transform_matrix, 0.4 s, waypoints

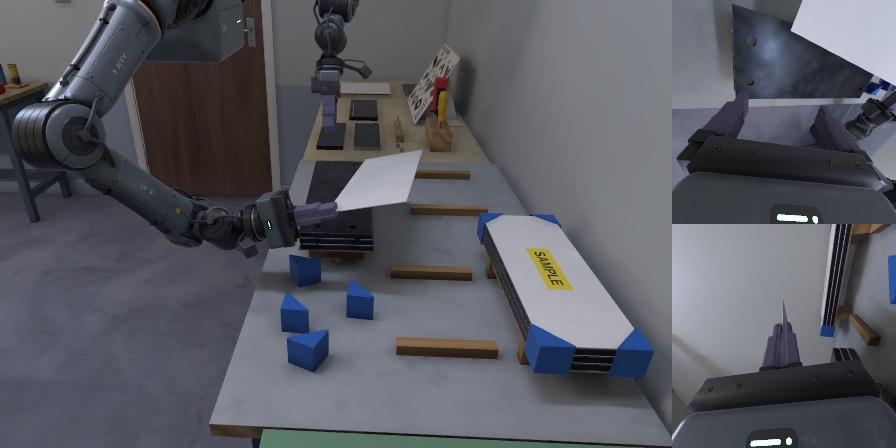R 337 -401 171, 97 -8 24, 23 -14 -96, 0. L 309 4 207, 1 -38 -93, 1 -92 38, 94. Base. Camera 389 -1183 554, -5 88 -46, 100 6 0
right matrix: -0.111 0.230 0.967 0.337 -0.986 -0.144 -0.079 -0.401 0.122 -0.962 0.243 0.171; gripper: 0.000
left matrix: 1.000 0.009 0.006 0.309 0.010 -0.925 -0.380 0.004 0.002 0.380 -0.925 0.207; gripper: 0.094
base: 0.000 0.000 0.000

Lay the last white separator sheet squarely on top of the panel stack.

right matrix: 0.046 0.042 0.998 0.287 -0.999 -0.023 0.047 -0.367 0.025 -0.999 0.041 0.131
left matrix: 1.000 0.008 0.007 0.309 0.010 -0.925 -0.381 0.002 0.003 0.381 -0.925 0.207
